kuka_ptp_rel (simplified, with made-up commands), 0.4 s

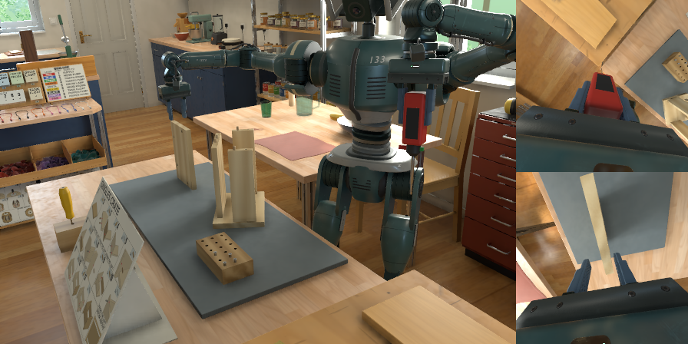R joints 89 119 -86 82 -90 93 -98, 141 -706 281, -1 -1 -100, 87 -49 -1, 42. L joints 123 46 -102 87 -75 99 38, 503 269 460, 14 4 -99, -4 -100 -4, 42. Torso joints 473. Base. Camera 1485 500 737, -78 -50 -37, -52 85 -5

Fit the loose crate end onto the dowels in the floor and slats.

R: PTP_REL {A1 0.08, A2 -1.11, A3 -4.32, A4 -1.16, A5 0.52, A6 -4.22, A7 -0.04}
L: GRIP(31.9)
